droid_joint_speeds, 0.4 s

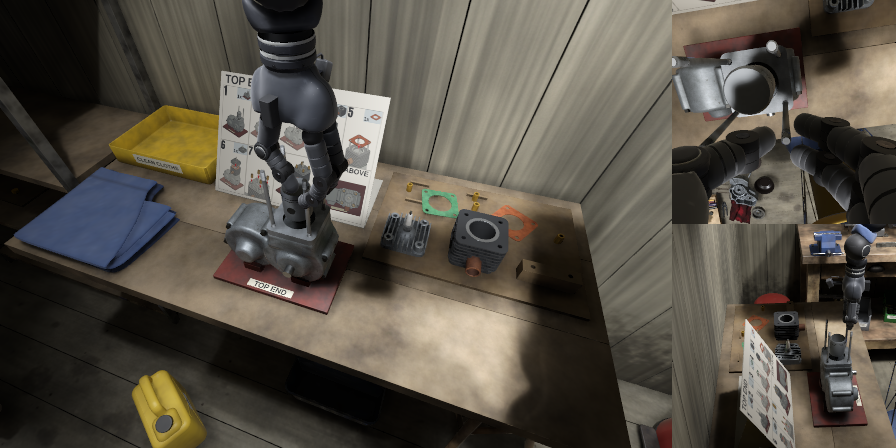R joints 135 8 -103 122 -59 34 -43, 487 145 284, -1 0 -100, -33 -95 0, 14, tips 0 -19 176, 15 18 178, -15 17 178. Torso joints 611. Base. Camera 133 15 606, 66 15 -74, 21 -98 0

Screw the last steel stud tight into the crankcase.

[0.12, -0.01, -0.12, 0.02, 0.15, 0.04, -1.84, 0.91, 0.000, 0.000, 0.000, 0.000, 0.000, 0.000, 0.000, 0.000, 0.000, -0.003, 0.000, 0.000, 0.000]
